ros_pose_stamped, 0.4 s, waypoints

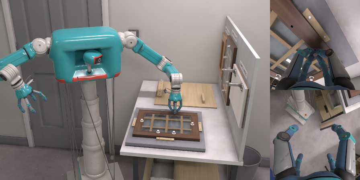R 392 -332 1068, -6 42 -91, 100 -3 -8, 112, tips 0 -63 123, 63 0 123, 0 62 123, -63 0 123. L 327 496 873, 3 -1 -100, -94 34 -3, 9, tips 0 11 123, 10 0 123, 0 -11 124, -12 0 123. Base. Camera 1846 -202 1769, -88 25 -41, 28 96 -1
right_pose: {position: {x: 0.3916, y: -0.3318, z: 1.0685}, orientation: {x: -0.705, y: -0.676, z: -0.126, w: 0.176}}
right_gripper: {position: 0.1115}
right_thumb: {thumb_x: 0.0000, thumb_y: -0.0626, thumb_z: 0.1229}
right_index: {index_x: 0.0628, index_y: 0.0000, index_z: 0.1231}
right_middle: {middle_x: 0.0000, middle_y: 0.0623, middle_z: 0.1229}
right_ring: {ring_x: -0.0629, ring_y: 0.0000, ring_z: 0.1231}
left_pose: {position: {x: 0.3268, y: 0.4963, z: 0.8731}, orientation: {x: -0.575, y: 0.818, z: -0.012, w: 0.011}}
left_gripper: {position: 0.0086}
left_thumb: {thumb_x: 0.0000, thumb_y: 0.0107, thumb_z: 0.1232}
left_index: {index_x: 0.0101, index_y: 0.0000, index_z: 0.1233}
left_middle: {middle_x: 0.0000, middle_y: -0.0112, middle_z: 0.1235}
left_ring: {ring_x: -0.0120, ring_y: 0.0000, ring_z: 0.1227}
base: {forward: 0.0000, left: 0.0000, turn_left: 0.000}

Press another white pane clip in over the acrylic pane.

right_pose: {position: {x: 0.3921, y: -0.3319, z: 1.0682}, orientation: {x: -0.705, y: -0.676, z: -0.126, w: 0.176}}
right_gripper: {position: 0.1118}
right_thumb: {thumb_x: 0.0000, thumb_y: -0.0626, thumb_z: 0.1227}
right_index: {index_x: 0.0625, index_y: 0.0000, index_z: 0.1231}
right_middle: {middle_x: 0.0000, middle_y: 0.0627, middle_z: 0.1229}
right_ring: {ring_x: -0.0629, ring_y: 0.0000, ring_z: 0.1230}
left_pose: {position: {x: 0.3266, y: 0.4962, z: 0.8618}, orientation: {x: -0.575, y: 0.818, z: -0.011, w: 0.010}}
left_gripper: {position: 0.0000}
left_thumb: {thumb_x: 0.0000, thumb_y: 0.0005, thumb_z: 0.1178}
left_index: {index_x: -0.0046, index_y: 0.0000, index_z: 0.1146}
left_middle: {middle_x: 0.0010, middle_y: 0.0040, middle_z: 0.1153}
left_ring: {ring_x: 0.0004, ring_y: 0.0000, ring_z: 0.1164}
base: {forward: -0.0001, left: 0.0000, turn_left: 0.000}
